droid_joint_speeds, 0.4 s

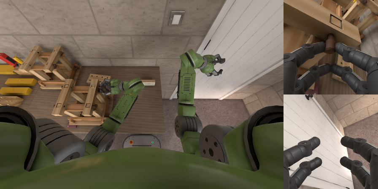R joints 4 -21 72 69 -25 -107 -146, 513 -442 349, 22 -88 -43, -87 3 -50, 30, tips 18 -23 147, 18 23 146, -18 23 147, -18 -23 146. L joints -28 -35 77 55 -16 -134 -97, 447 250 229, 22 87 -44, 86 3 50, 10, tips 18 12 146, 18 -14 146, -18 -5 143, -18 6 143. Torso joints 789. Base. Head 0 63. Camera 96 -1 815, 45 0 -89, 0 -100 0

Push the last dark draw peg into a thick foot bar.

[0.00, 0.00, 0.00, 0.00, 0.00, 0.00, 0.00, 0.76, 0.000, 0.000, 0.000, 0.000, 0.000, 0.000, 0.000, 0.000, 0.000, 0.000, 0.000, 0.000, 0.06, -0.05, 0.01, 0.05, -0.06, 0.09, -0.09, 1.00, 0.000, 0.000, 0.000, 0.000, -0.003, 0.001, 0.000, -0.002, 0.003, 0.000, 0.000, 0.000, 0.000, 0.000, 0.000, 0.000, 0.00, 0.00]
